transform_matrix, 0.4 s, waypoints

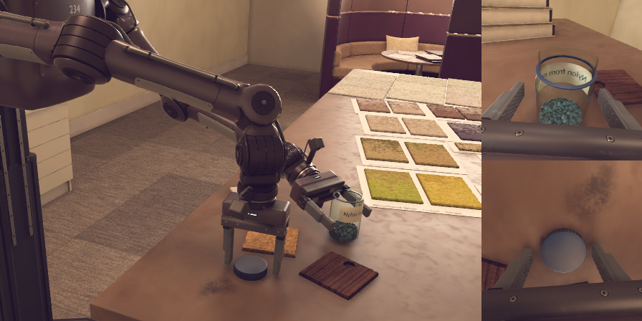R 653 -149 21, 0 0 -100, -100 -10 0, 79. L 782 54 48, 82 -50 -26, -52 -85 0, 98. Camera 905 -885 520, -34 87 -37, 92 38 5
right matrix: 0.097 -0.995 -0.003 0.653 -0.995 -0.097 -0.003 -0.149 0.003 0.004 -1.000 0.021; gripper: 0.079
left matrix: 0.218 -0.523 0.824 0.782 -0.138 -0.852 -0.504 0.054 0.966 -0.004 -0.257 0.048; gripper: 0.098

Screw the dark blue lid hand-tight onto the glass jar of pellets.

right matrix: 0.097 -0.995 -0.001 0.652 -0.995 -0.097 -0.002 -0.149 0.002 0.001 -1.000 0.014
left matrix: 0.218 -0.521 0.825 0.792 -0.138 -0.854 -0.502 0.048 0.966 -0.005 -0.258 0.046
